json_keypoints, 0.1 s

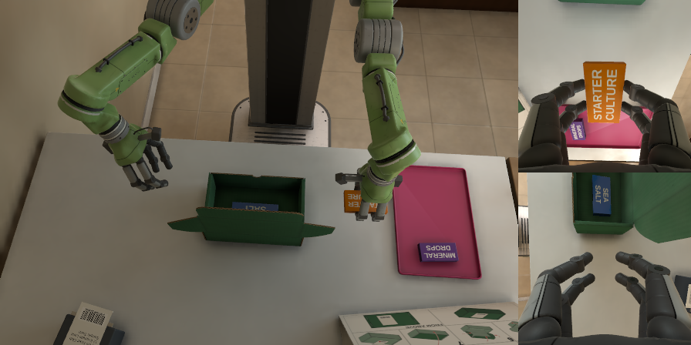R 562 -279 1030, 19 40 -89, 98 0 21, 32, tips 19 -24 147, 18 24 147, -18 24 147, -18 -24 147. L 571 209 970, 0 1 -100, -100 -1 0, 48, tips 18 31 146, 18 -33 146, -18 -32 146, -18 31 146. Base. Camera 966 -10 1932, -43 -4 -90, -7 100 -1
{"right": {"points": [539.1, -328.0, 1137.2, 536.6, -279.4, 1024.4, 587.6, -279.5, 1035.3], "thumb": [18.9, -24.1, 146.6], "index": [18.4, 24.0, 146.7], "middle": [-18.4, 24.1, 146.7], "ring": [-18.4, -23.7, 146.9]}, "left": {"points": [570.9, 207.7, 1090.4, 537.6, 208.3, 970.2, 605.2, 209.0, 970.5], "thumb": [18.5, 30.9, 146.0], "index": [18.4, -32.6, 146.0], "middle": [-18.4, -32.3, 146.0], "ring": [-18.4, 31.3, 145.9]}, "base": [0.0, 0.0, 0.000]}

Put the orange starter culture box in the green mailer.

{"right": {"points": [539.0, -328.3, 1137.1, 536.4, -279.8, 1024.3, 587.4, -279.8, 1035.2], "thumb": [18.9, -24.9, 146.6], "index": [18.4, 24.2, 146.5], "middle": [-18.4, 24.0, 146.7], "ring": [-18.4, -23.6, 147.0]}, "left": {"points": [573.2, 151.2, 1095.7, 547.2, 150.7, 975.6, 599.9, 150.8, 975.8], "thumb": [18.4, 7.0, 138.2], "index": [18.4, 0.2, 134.6], "middle": [-18.4, 0.5, 135.2], "ring": [-18.4, -0.3, 134.8]}, "base": [0.1, 0.0, 0.000]}
